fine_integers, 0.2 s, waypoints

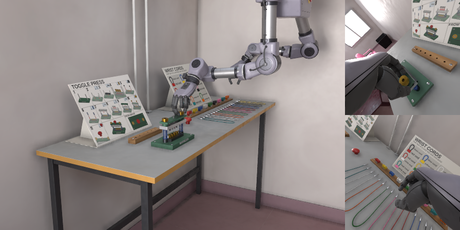R 352 -299 182, -4 13 -99, 96 26 0, 13, tips 15 27 125, 22 67 126, 5 43 74, -11 40 66, -27 38 59. L 365 366 129, 1 -2 -100, -27 -96 2, 35, tips 15 -22 124, 23 -72 125, 5 -71 125, -11 -40 66, -27 -37 60. Base. Camera -412 1809 496, 48 -85 -23, -87 -49 0
35197,-29916,18230,-18407,-24078,-1250,1343,1499,2663,12476,2220,6669,12618,500,4342,7377,-1133,4025,6569,-2709,3781,5942,36540,36623,12852,30932,-4316,155,3470,1539,-2200,12399,2275,-7213,12517,500,-7126,12464,-1129,-3990,6594,-2700,-3740,5959,0,0,0

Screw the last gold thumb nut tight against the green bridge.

35218,-29883,18231,-18455,-23972,-1228,1337,1492,2673,12475,2245,6671,12617,500,4342,7388,-1152,4022,6579,-2735,3767,5893,36577,36839,12893,29791,9789,45,3520,1547,-2210,12400,2315,-7237,12516,500,-7132,12460,-1135,-3989,6604,-2727,-3734,5968,2,15,0
